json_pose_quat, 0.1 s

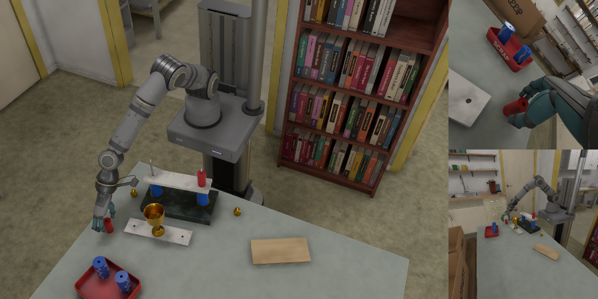R 590 -78 844, 0 1 -100, 100 2 0, 41, tips 12 12 104, 18 66 105, 3 66 105. Base. Camera 1100 560 1954, -63 -28 -73, -41 91 0
{"arm": {"position": [0.590, -0.078, 0.844], "rotation": [0.001, -0.701, -0.713, -0.003], "gripper": 0.041, "thumb": [0.012, 0.012, 0.104], "index": [0.018, 0.066, 0.105], "middle": [0.003, 0.066, 0.105]}, "base": [0.000, 0.000, 0.000]}

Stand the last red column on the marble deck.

{"arm": {"position": [0.590, -0.078, 0.842]}}
